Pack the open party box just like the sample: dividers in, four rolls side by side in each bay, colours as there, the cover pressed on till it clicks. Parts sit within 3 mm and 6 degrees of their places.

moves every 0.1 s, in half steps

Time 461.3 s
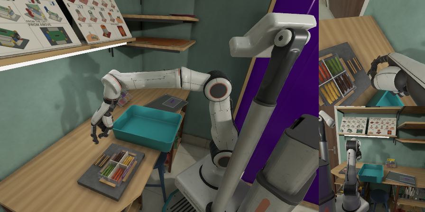C529 R444630402534594509406534499000t546611634i541656672m508557591r486554584l469553578e556553387

R504492491500512502500
R505490483499524506500
R507496475500534508500
R508502471500542508500
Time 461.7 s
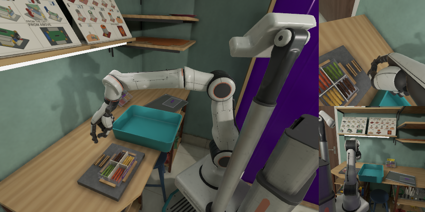C529 R445629398531595503406530515000t546611634i541656672m508557591r486554584l469553578e559552385

R508508471500544510500
R507510473502546511500
R507512473502546509500
R507512473504546509500
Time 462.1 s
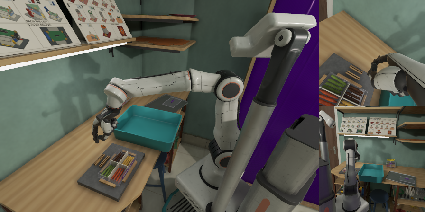C529 R445632391524597494415524547000t546611634i541656672m508557591r486554584l469553578e564551383

R507510473506546509500
R507510473506546509500
R507510473507546507500
R507510473507544505500
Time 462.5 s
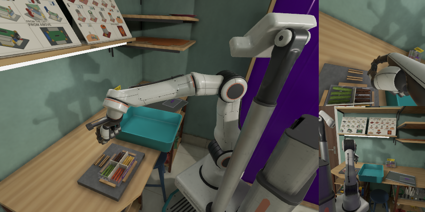C529 R446634385513599491435515575000t546611634i541656672m508557591r486554584l469553578e565551381

R507510473507544505500
R507512473507546505500
R505512473507546504500
R506512471507546504500
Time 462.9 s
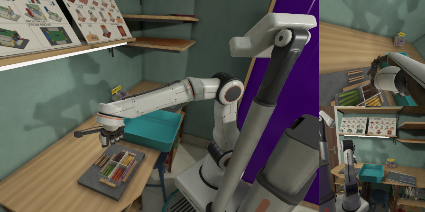C529 R447637379505600493464508593000t546611634i541656672m508557591r486554584l469553578e560552378

R506512471510546502500
R506512469510546500500
R505514466508546500500
R505518466508546500500
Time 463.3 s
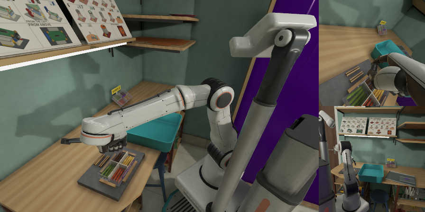C529 R447640373500600499499501600000t546611634i541656672m508557591r486554584l469553578e549556372

R504520468511544498500
R505524466509544498500
R504526470507534497500
R504524480505522497500
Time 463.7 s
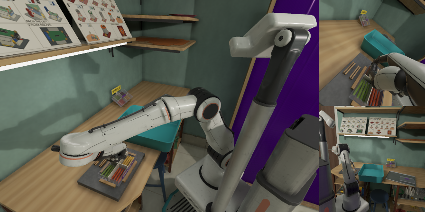C529 R448644366501600507530493595000t546611634i541656672m508557591r486554584l469553578e537564365

R502514490500512498500
hold
R502500500
hold
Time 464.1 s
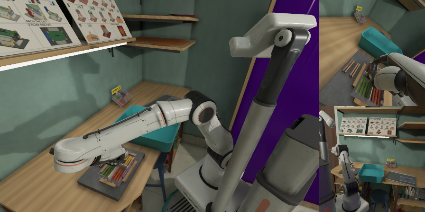C529 R448646365502600507535493593000t546611634i541656672m508557591r486554584l469553578e535565364

hold
R500510502
R500520502502500502500
R500524502
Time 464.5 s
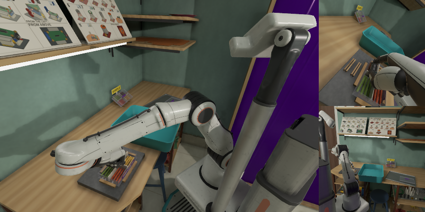C529 R448650365501600508535492593000t546611634i541656672m508557591r486554584l469553578e534566364

R500520500
R498514502
R498508502
R500506502
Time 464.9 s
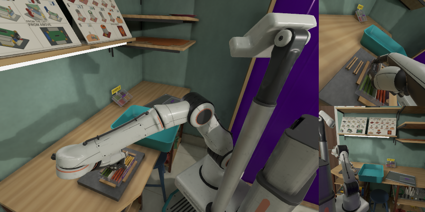C529 R447653365501600508535492593000t546611634i541656672m508557591r486554584l469553578e533567363

R502504500
R502502500
hold
hold
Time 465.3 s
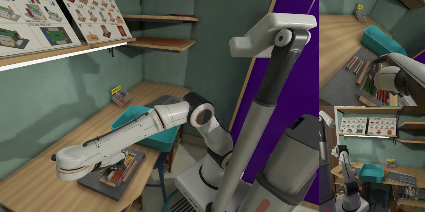C529 R447653365501600508535492593000t546611634i541657672m508557591r486554584l469553578e533567363

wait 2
R500500500i500499500
hold
R502498500
R502494500
R504486499i500498501
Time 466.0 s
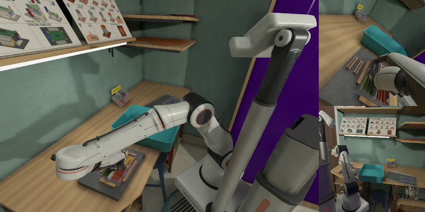C529 R447653365501600508535492593000t546611634i541656672m508557591r486554584l469553578e533567363

R504476499i500499501
R504468499
R502466500i500501500
R502478500
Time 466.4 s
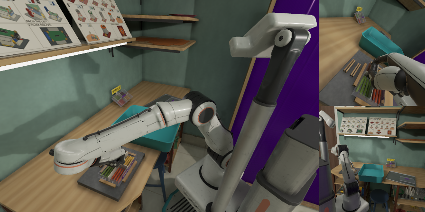C529 R447646364501600507535493593000t546611634i541656673m508557591r486554584l469553578e535566364

hold
hold
hold
hold
R505494493
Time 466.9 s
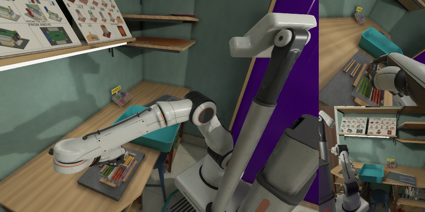C529 R448646364501600508535493593000t546611634i541656673m508557591r486554584l469553578e535566364

R508490481
R511492467
R515498456
R518502442
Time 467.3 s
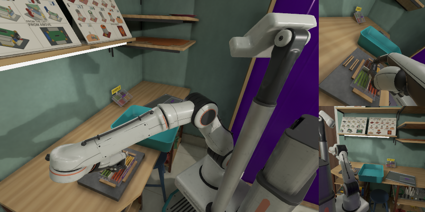C529 R450645356501600508535492593000t546611634i541656673m508557591r486554584l469553578e535566361

R521502437498500498500
R520500441
R516500452
R511504463
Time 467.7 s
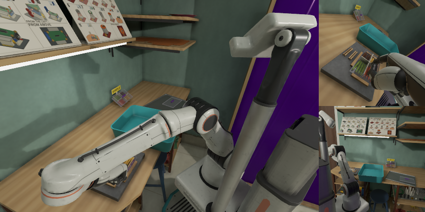C529 R454645343502600508535492593000t546611634i541656673m508557591r486554584l469553578e535568356

R509506475
R504504489
R502500498
hold
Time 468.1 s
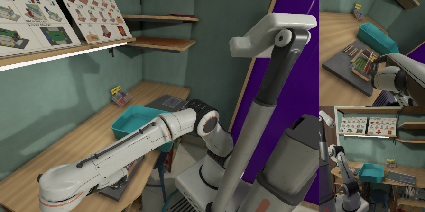C529 R454646341502600507535493593000t546611634i541656673m508557591r486554584l469553578e535569355

hold
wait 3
R500498502
hold
hold
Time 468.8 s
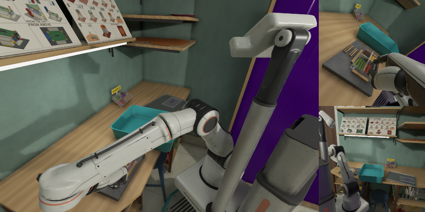C529 R454646341502600507535493593000t546611634i541656673m508557591r486554584l469553578e535569355

R502500502
hold
R500506502
R500516502502500500500
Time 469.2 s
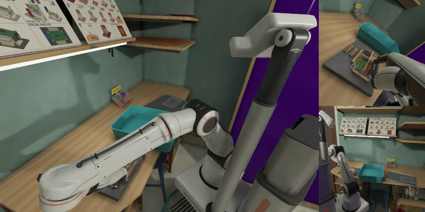C529 R454647341502600507535493593000t546611634i541656673m508557591r486554584l469553578e534569355

R500524502
R500524500
R500520500
R502512500
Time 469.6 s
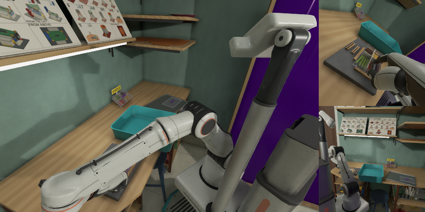C529 R453653341502600508535492593000t546611634i541656673m508557591r486554584l469553578e533570354

R502506500
R502504502
R502504502
Ri500499500
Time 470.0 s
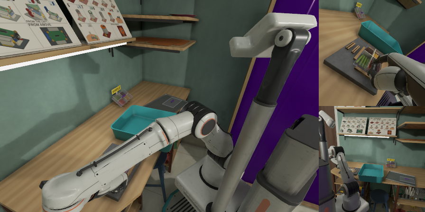C529 R453653341502600508535491593000t546611634i541657672m508557591r486554584l469553578e533570354

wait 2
R502502500
hold
R500500500i500498500
hold
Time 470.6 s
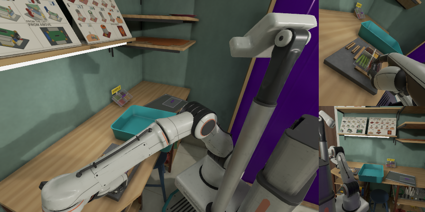C529 R453653341502600509535491593000t546611634i541657671m508557591r486554584l469553578e533570353

R500498500i500498501
R502494500i500497501
R502486500
R502478500
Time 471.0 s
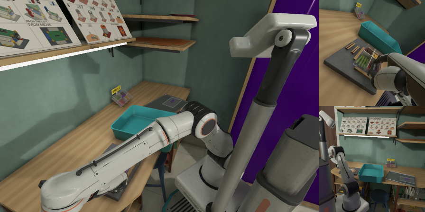C529 R453652341502600508535492593000t546611634i541654672m508557591r486554584l469553578e533570354

R500468502i500501500
R500464502i500502500
R502478502
hold
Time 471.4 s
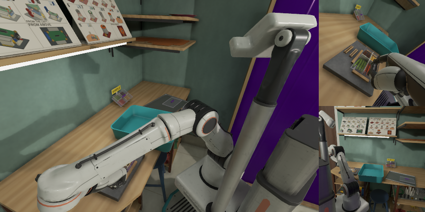C529 R453646341502600508535492593000t546611634i541656672m508557591r486554584l469553578e534569354

R502500500
hold
R502498502
R502488509500498500500
R503476517500494500500
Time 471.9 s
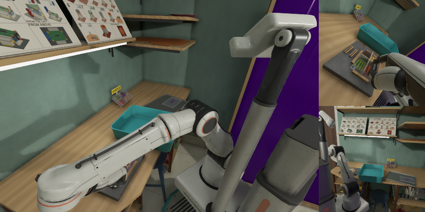C529 R453645341502600508534492594000t546611634i541656672m508557591r486554584l469553578e534569355

R504468533496486501500
R506468552494476501500
R508472571490466498500
R510476582488458498500
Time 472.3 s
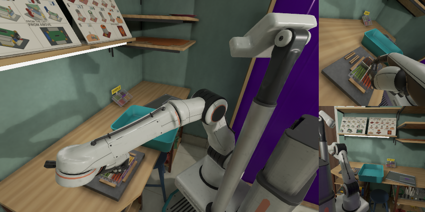C529 R454639352502600503517496598000t546611634i541656672m508557591r486554584l469553578e544560363

R510480584490456498500
R509482579490454498500
R507482577491454496500
R507480579491454494500
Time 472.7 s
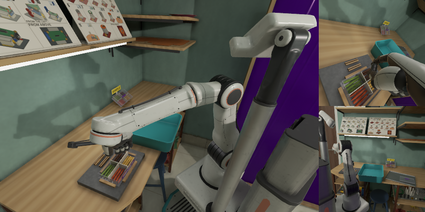C529 R456636369505600495482505598000t546611634i541656672m508557591r486554584l469553578e560552375

R507482579491456494500
R506482583493454495500
R506480581495456495500
R508482575495462495500
